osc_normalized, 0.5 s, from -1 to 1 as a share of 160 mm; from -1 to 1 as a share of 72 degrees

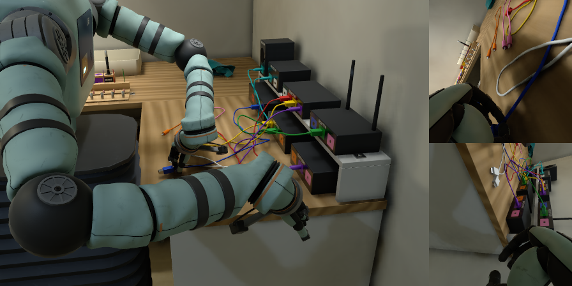R 491 -331 73, 51 -13 -85, 25 97 0, 8, tips 14 25 91, 15 54 92, 5 37 63. L 266 48 11, -30 4 -95, 22 -97 -11, 0, tips 14 -31 90, 16 -44 91, 6 -37 57. Base. Camera 252 -894 531, 12 90 -43, 99 -14 -2

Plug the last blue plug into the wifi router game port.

[0.000, 0.000, 0.000, 0.000, 0.000, 0.000, 0.80, 0.000, 0.000, 0.000, 0.000, 0.000, 0.000, 0.000, 0.000, 0.000, 0.003, 0.001, 0.095, 0.000, 0.000, 0.000, 1.00, 0.000, 0.006, 0.001, 0.001, -0.013, 0.001, 0.000, 0.000, -0.010, 0.000, 0.000, 0.000]
